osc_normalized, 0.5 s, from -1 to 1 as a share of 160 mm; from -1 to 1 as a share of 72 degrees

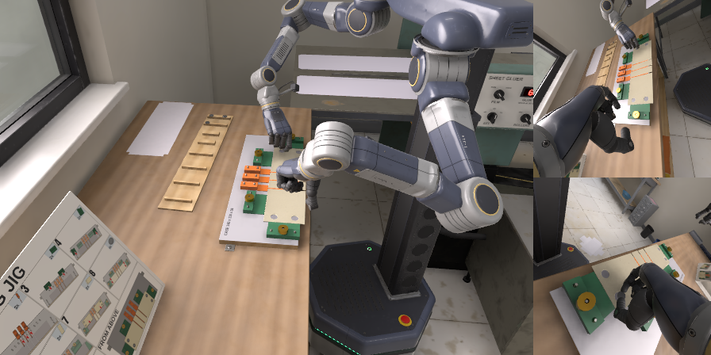R 345 -137 845, 0 0 -100, -26 97 0, 4, tips 17 33 107, 18 59 108, 6 45 63, -10 43 56, -22 42 51. L 390 299 996, 0 0 -100, -25 97 0, 25, tips 16 -19 107, 16 -74 108, 6 -44 74, -10 -40 66, -21 -39 59. Base. Camera 589 978 1578, -14 -79 -60, -99 17 1

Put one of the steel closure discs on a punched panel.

[0.004, -0.003, -0.057, 0.000, 0.000, 0.000, 1.00, 0.000, 0.000, 0.000, 0.000, 0.000, 0.000, 0.000, 0.000, 0.000, 0.000, 0.000, 0.000, 0.000, 0.000, 0.000, 0.000, 0.000, 0.000, 0.000, 0.000, 0.000, 0.48, 0.000, 0.000, 0.000, 0.000, 0.000, 0.000, 0.000, 0.000, 0.000, 0.000, 0.000, 0.000, 0.000, 0.000, 0.000, 0.000, 0.000, 0.000]
